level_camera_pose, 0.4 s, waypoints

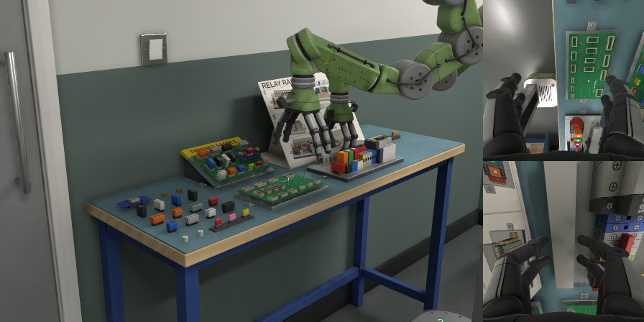R 310 488 1736, 0 100 0, 68 0 -74, 43, tips 18 -30 146, 18 30 146, -18 30 147, -18 -30 146. L 154 382 1396, 0 100 0, -66 0 75, 126, tips 18 74 147, 18 -74 147, -18 -74 147, -18 74 147. Base. Camera 545, 0 29 96, 100 1 0
R577622684500600500568500426043t500500500i500500500m500500500r500500500 L539596599500600500434500575126t500500500i500500500m500500500r500500500 B500500500

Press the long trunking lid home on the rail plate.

R578617685500600500568500427013t500516500i500484500m500483500r500517500 L539595599500600500434500575126
